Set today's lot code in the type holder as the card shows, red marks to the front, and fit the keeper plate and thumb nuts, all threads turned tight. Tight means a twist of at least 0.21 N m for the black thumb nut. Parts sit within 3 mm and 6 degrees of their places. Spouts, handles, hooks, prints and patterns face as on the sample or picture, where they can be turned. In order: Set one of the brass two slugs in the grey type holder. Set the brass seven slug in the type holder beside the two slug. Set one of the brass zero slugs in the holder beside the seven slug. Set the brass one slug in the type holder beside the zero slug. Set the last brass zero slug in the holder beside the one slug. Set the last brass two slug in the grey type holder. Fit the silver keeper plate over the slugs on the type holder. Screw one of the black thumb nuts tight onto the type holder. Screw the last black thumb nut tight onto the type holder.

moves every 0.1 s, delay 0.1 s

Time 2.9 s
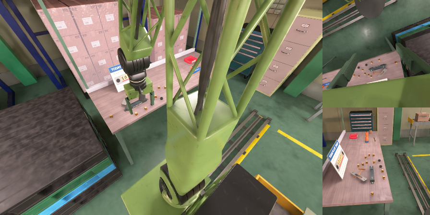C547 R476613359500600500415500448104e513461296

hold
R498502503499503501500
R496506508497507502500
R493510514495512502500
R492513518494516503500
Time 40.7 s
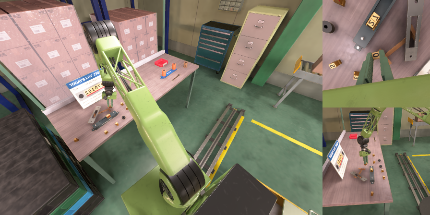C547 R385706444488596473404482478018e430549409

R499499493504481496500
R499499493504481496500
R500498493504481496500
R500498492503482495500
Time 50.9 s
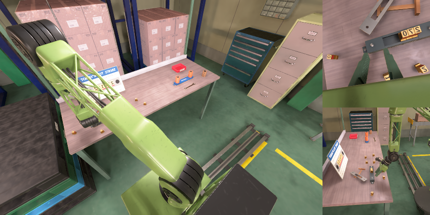C547 R367707406469581550585500553038e397540367

B494438545
B492442542
B491448538
B491454534
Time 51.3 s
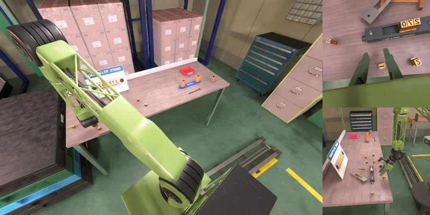C547 R367706406469581550585500553038e396540368

B491461530
B492468524
B493477518
B495486511
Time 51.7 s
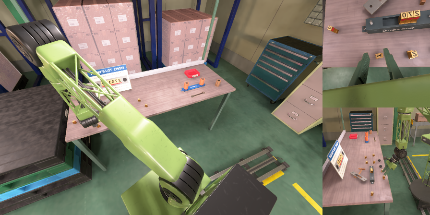C547 R367706406469581550585500553038e396540368

B499494505
hold
hold
hold
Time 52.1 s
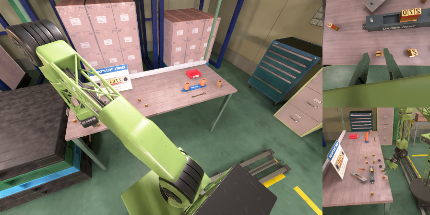C547 R367707406469581550585500553038e397540367

hold
hold
hold
R501500501
R502500501
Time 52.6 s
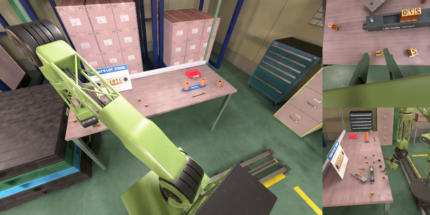C547 R367706406469581550585500553038e397540367

hold
R501500500
hold
hold
hold
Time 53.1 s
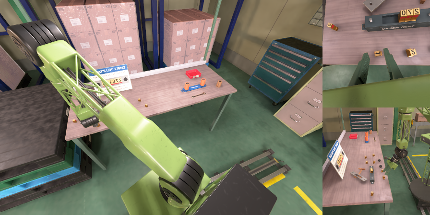C547 R367706406469581550585500553038e397540368

R499507501
R498515503
R497522505
R498522504
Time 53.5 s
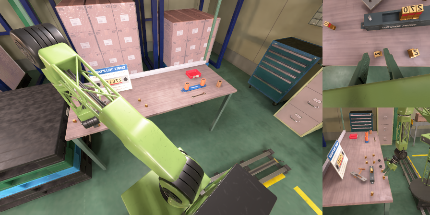C547 R367711407469581550585500553038e396543369

R498517503
R499510502
R500504501
R500501500
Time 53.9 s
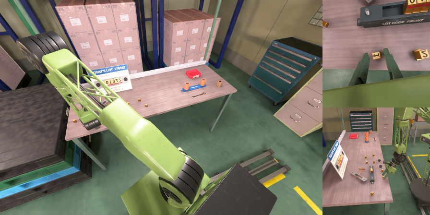C547 R366717408469581550585500553038e393550372

hold
R500500500500500500472
hold
hold
hold
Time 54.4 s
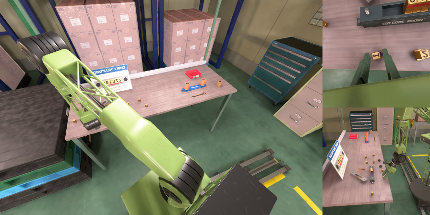C547 R366717408469581550585500553027e393551372

hold
hold
hold
hold
R500495500
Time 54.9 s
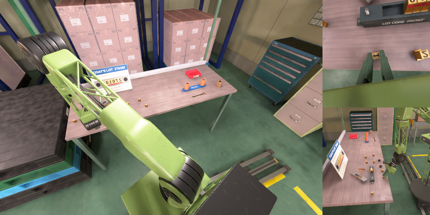C547 R366717408469581550585500553018e393551372

R501489500500501500500
R504483503500503500500
R508481506500505500500
R516484513501510499500
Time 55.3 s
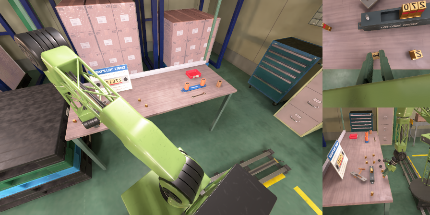C547 R368711409471581551587500550018e396545370

R523488519503515499500
R526492521503517498500
R527494522503518498500
R527494521503518499500
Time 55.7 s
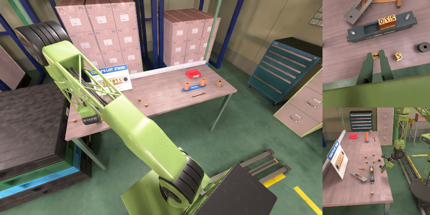C547 R377707417483580558595497532018e399542371

R527494521503518499500
R527494521503518499500
R526494520503518499500
R525495520502518499500
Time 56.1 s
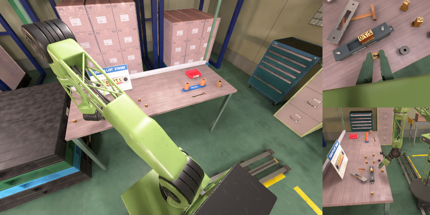C547 R388705426500577564600495505018e401541375

R523494518502517500500
R518495513501513500500
R511497508501508500500
R505499504501504500500
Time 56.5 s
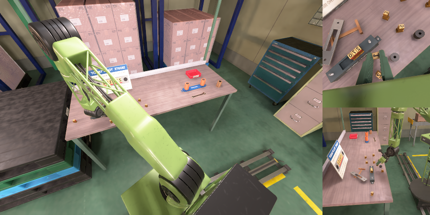C547 R398702433515576563598495483018e405541379

hold
hold
hold
B500502499
B502508497
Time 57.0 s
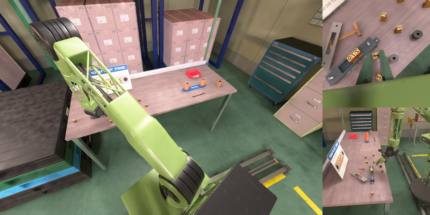C547 R398703433516576564598496481018e405541379

B506517495
B509527493
B511535490
B513542487
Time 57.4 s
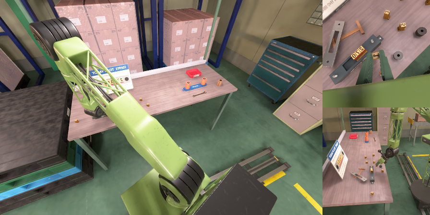C547 R398702433515576564598496481018e405541379

B514549485
B515555484
B517559483
B517563481
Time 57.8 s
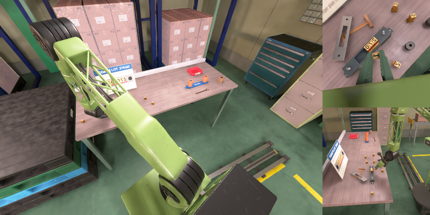C547 R398702433515576564598496481018e407541380

B515565480
B515566481
B515565481
B513563481
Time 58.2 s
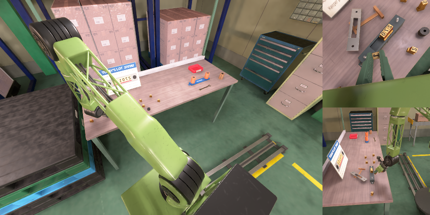C547 R398702433515576564598496481018e408541380

B511560482
R500499500 B509556484
B508550486
B507543488
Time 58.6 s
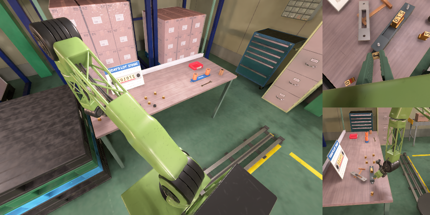C547 R398703433516576564598495481018e407541380

B504536490
B503527492
B503518494
B501508497
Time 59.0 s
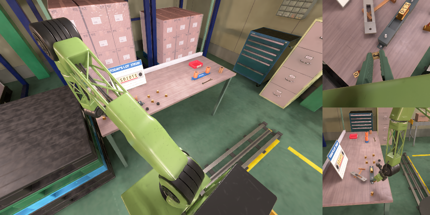C547 R398702433515575564598496481018e406541379

hold
hold
hold
hold
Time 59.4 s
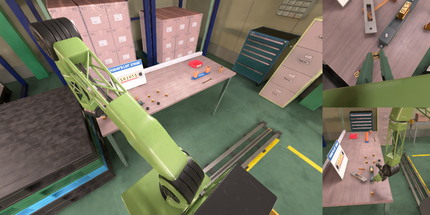C547 R398703433516576564598495481018e405541379

R505500503500503500500
R510501508500507500500
R517502514500512500500
R523501517500516500500
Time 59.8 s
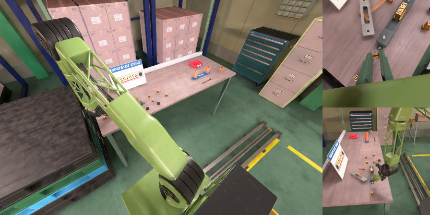C547 R402703436522576562596496472018e406542382

R526502519500518501500
R526502519500518501500
R525502519500519501500
R524502518499519501500
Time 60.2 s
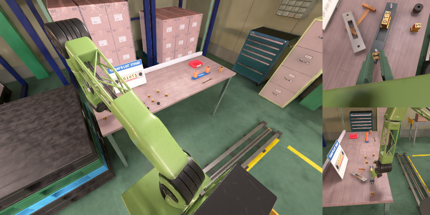C547 R412704443535576555587497450018e410543387

R524502518499518502500
R523502518499518503500
R523502517499518503500
R522502516499517503500
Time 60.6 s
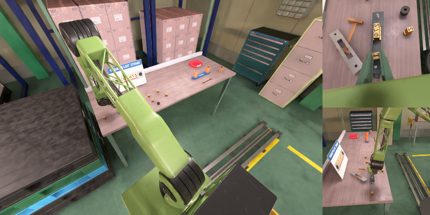C547 R422705451545578543570499428018e417545396

R519503514499514503500
R514505511499511503500
R507506506500507502500
R503507502
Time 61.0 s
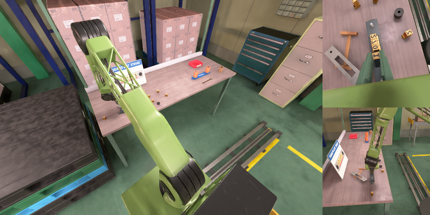C547 R429707456549581532554500416018e424548404

R501505500
R501503500
hold
R500500500
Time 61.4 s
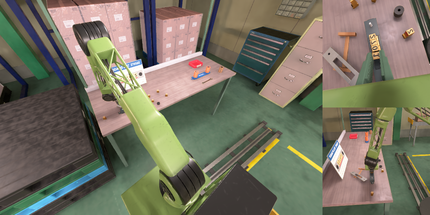C547 R430708457549581532554500416018e424549405

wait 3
R500501501
R501502501
R501503501
R500503501
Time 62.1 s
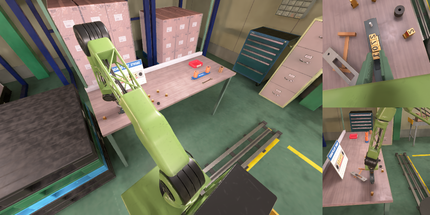C547 R430709457550581532554500416018e424550405

R500504501
R500504501
R501504501
R501503500
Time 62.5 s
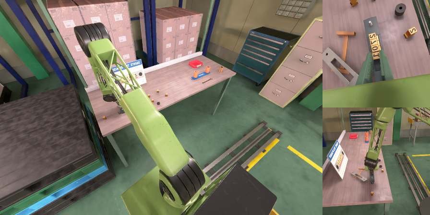C547 R430711457550581532554500416018e424551406

R501503500
hold
hold
R500500500
hold
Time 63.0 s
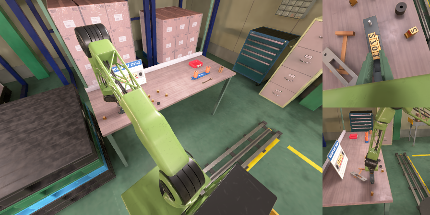C547 R430712457549581532554500416018e424552406

hold
R500500500499501500511
hold
R500500501500500500500
hold
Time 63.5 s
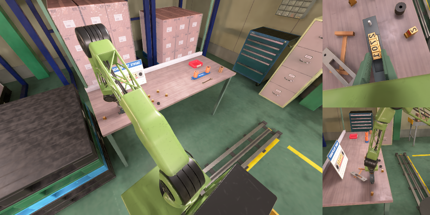C547 R430712457550581531553500415029e424552406

hold
hold
R495500497500497499509
R489499494501493498500
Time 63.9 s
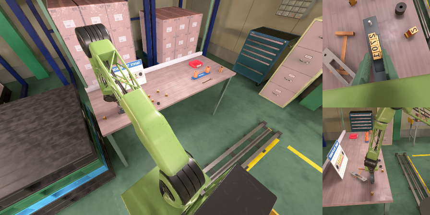C547 R430712458550581531553500415029e424552406

R482498489501487498500
R477497486501483498500
R473497483501482497500
R471497483501482497500
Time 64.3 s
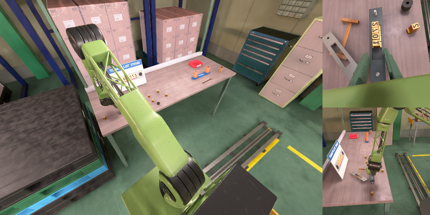C547 R422711453545579542569499428038e418551401

R471497483501481498500
R471497483501481499500
R471497483501481499500
R470497482501481499500
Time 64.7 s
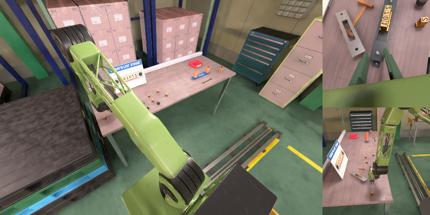C547 R409710445534577554587497450038e410549392

R469497482501481500500
R469498481500481500500
R468498481500481500500
R468497481500481501500
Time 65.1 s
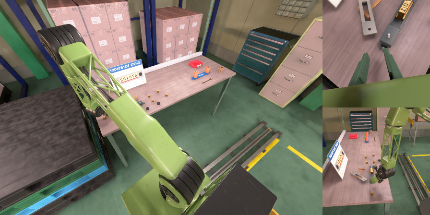C547 R396709437518576562597497476038e404547383

R467497480500481501500
R468497481500481501500
R470497482500482502500
R474497484499485502500
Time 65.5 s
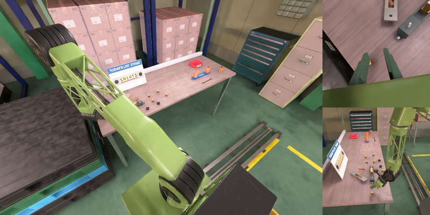C547 R382707429499576565600498504038e400546376

R482498489499490501500
R490499494500494501500
R496500497
R499500499
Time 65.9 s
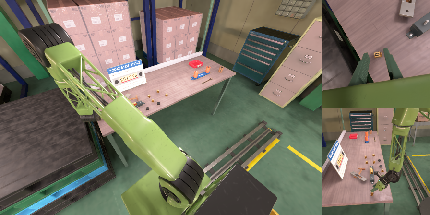C547 R375707425489576564598500518038e398544373

hold
hold
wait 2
R500507502500501500500
R499515504
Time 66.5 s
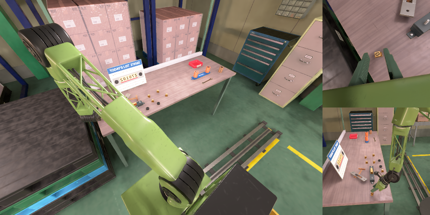C547 R375707425489576564598500518038e398545374

R499522505500502500500
R499522505500502500500
R499517503500502500500
R499510502
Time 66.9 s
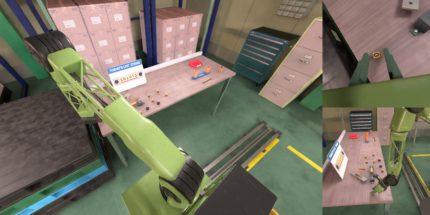C547 R375715427490576564599500515038e394553377

hold
R500501501
R500500500500500500472
hold
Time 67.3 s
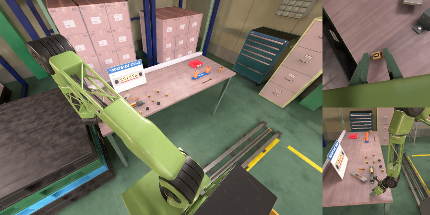C547 R375717427491576564599500514038e394554377

R500500500
hold
hold
hold
hold
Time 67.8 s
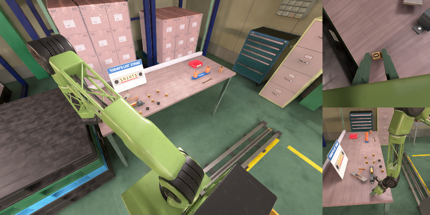C547 R375717427491576564599500514018e394554377

hold
hold
hold
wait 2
R500495500
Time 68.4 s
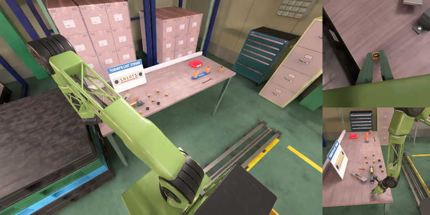C547 R375717427491576564599500514018e394554377

R500489500
R503483501500502500500
R507480503500504500500
R515481509501508499500
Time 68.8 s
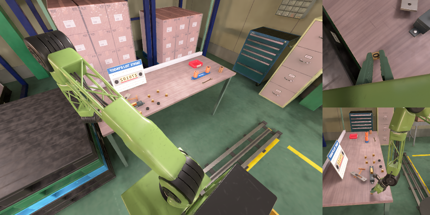C547 R376712427492576564599500512018e396551376

R523484513502513499500
R528489516502517499500
R529490517502518499500
R529491516502518499500
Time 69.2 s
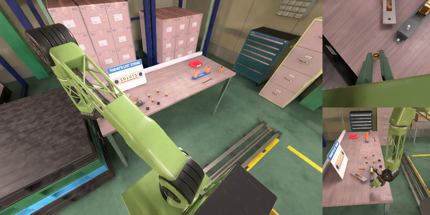C547 R387705434508575566599499489018e401545378

R529492516502518500500
R529494516501518500500
R528496516501518500500
R527498514500517499500
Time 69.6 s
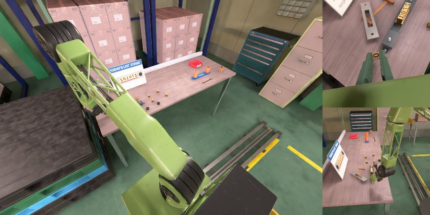C547 R399703441525574563593499463018e405544382

R527499514500517500500
R527500514500518500500
R526501514500518500500
R526503514500518501500
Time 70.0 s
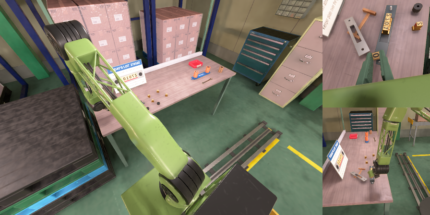C547 R410703446539574555582499443018e409545387

R526503514499517501500
R525504513499517501500
R523505512499517502500
R520506510499514502500
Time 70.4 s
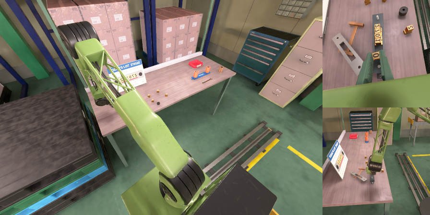C547 R421704452550575543565500424018e415548395

R515507508499511501500
R508508504499507500500
R503507502
R502504501
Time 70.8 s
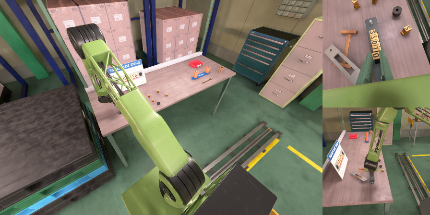C547 R426708455555577534553499415018e419551401

R501502500
R500501500
hold
R500500500
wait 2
R501501500
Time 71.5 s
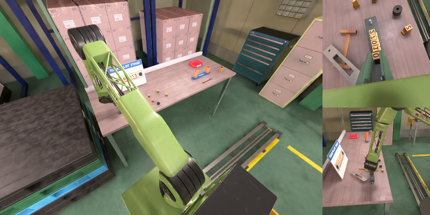C547 R426708455555576534553500415018e419552402

R502502501
R502503501
R501503500
R500504500
